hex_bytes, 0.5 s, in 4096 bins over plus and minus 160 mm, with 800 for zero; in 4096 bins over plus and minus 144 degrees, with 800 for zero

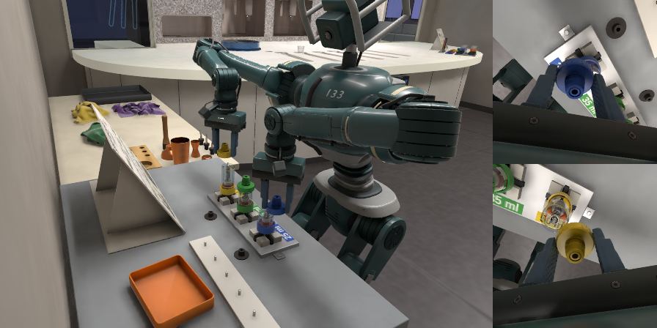R -52 389 971, -1 100 1, -92 -1 40, 45. L 83 424 723, 1 100 0, -95 1 32, 45. Base. Camera 548, 1 41 91, 100 -3 0

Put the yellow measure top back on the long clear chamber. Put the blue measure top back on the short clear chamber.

91071084680080378EEC073E9248337FE800782EB0800800800
